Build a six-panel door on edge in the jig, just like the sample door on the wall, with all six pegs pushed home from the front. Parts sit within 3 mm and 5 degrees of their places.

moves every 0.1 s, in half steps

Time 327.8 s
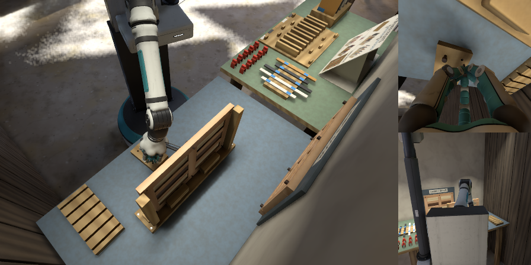C558 R463710353480598492407478469008t500490647i511498647m508510647r492511647l490496648e458587436

hold
Ri489502493l514506491
hold
hold
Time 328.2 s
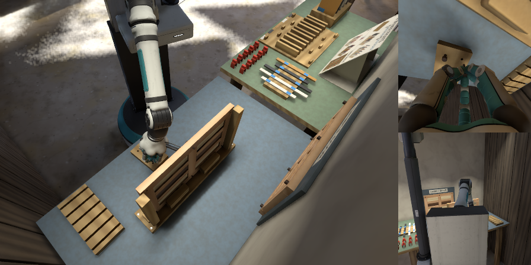C558 R463710353479598492407478469008t500490647i511497647m508510647r492511647l490496648e458587437

R496492501502504496500t500511494i486503492m489487491r509488491l517507489
R493486497505510489500t500511493i485503492m489487490r510487491l518507488
R490474492508520480500
R489462488510526472500i486503492
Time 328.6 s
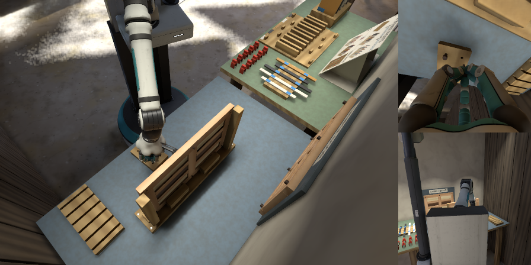C558 R462707352486599497404486476007t500491647i510497647m508510647r492511647l490496647e455586436

R491450482509530460500t500512493m488486489r511486490l519508487
R496442479509532453500t501513492i484504490m486484487r512485488l521508485
R504440478506530448500t501515491i482505488m485483485r513483486l523509483
R512444478502530446500t501515490i480505487m485482484l524509482
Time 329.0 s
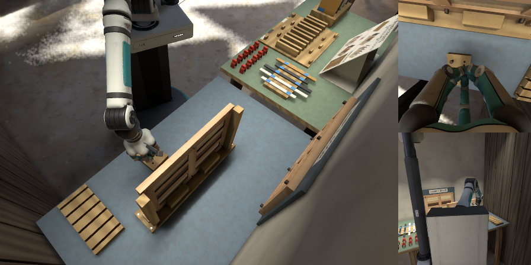C558 R463694347523597502403523500007t500491646i510497647m508509646r493510647l491496647e446585436

R513446477498530446500t501515490i481505488
R512446475493532447500t501515490i482505488
R506442469490534446500
R499436462487534448500
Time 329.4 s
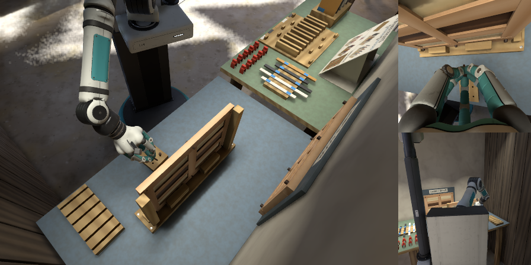C558 R466682341557581488421558519006t500491646i510497647m508509646r493510647l491496647e437583438

R490432456485534450500
R485430450482534452500
R480430446479536454500t501515491i483505489m484482484
R478430442478536457500
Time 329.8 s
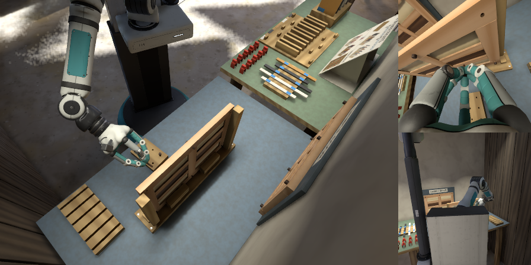C558 R464669330573559465447581525006t500491646i510497647m508509646r493510647l491496647e431581440

R475438442477534462500
R472450444478532467500
R477470455483526475500
R485486467489520483500t501515490i484505490r513483486l525510481
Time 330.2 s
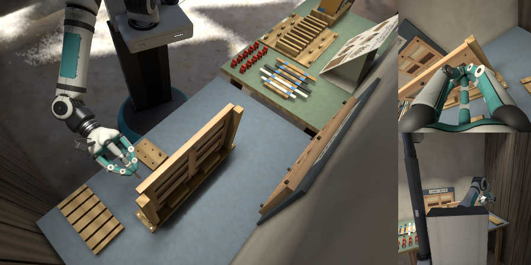C558 R458658318573534441473594522006t500491646i510497647m508509646r493510647l491496647e428582439

R497496481492512491500
R504502492t501511494i488504493m487487489r510488491l519508487
R504504499t501511494
Rt501511494
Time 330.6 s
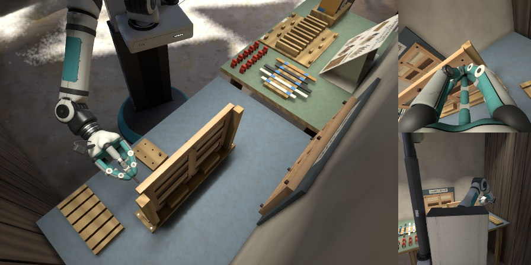C558 R458658314571529436478596520007t500491647i510497647m508509646r493510647l491496647e429584438

Rt501511493
Rt501511493m486486488
Rt502511493l520508486
Rt502511493
Rt502511493
Rt502511493
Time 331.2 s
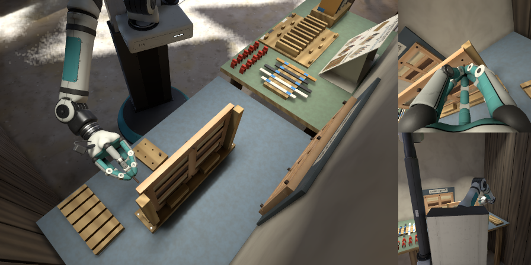C558 R458658314571529436478596520007t500491646i510497647m508509646r493510647l491496647e429584438

Rt502511494
Rt502511494
R501496502t502511494
R502496503t502511493
Rt502511493
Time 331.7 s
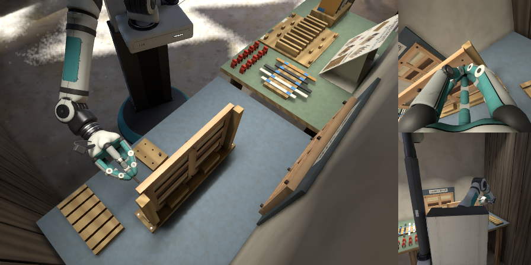C558 R458658314571529436478596520007t500491647i510497647m508509646r493510647l491496647e429583438

Rt502511493
Rt502511493m485486487
Rt502511493
R502496499t502511494
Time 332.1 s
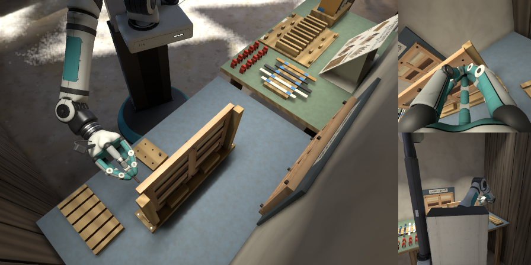C558 R458658314571529436478596520007t500491646i510497647m508510646r493510647l491496647e429583438

R508492494t502511494m486486488
R512490492t502511494
R512494492t502511493m485486487
R508498494t502511493
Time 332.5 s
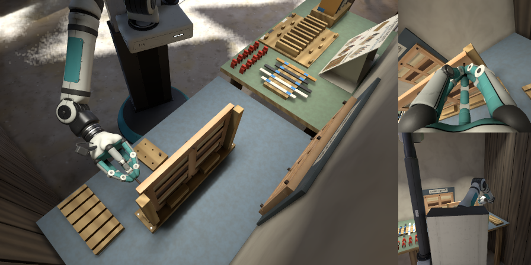C558 R460657312571529437478596520007t500491646i510497647m508510646r493510647l491496647e430584438

R505500497t502511493
R504498499t502511494
R504498499t502511494
R503500501t502511494
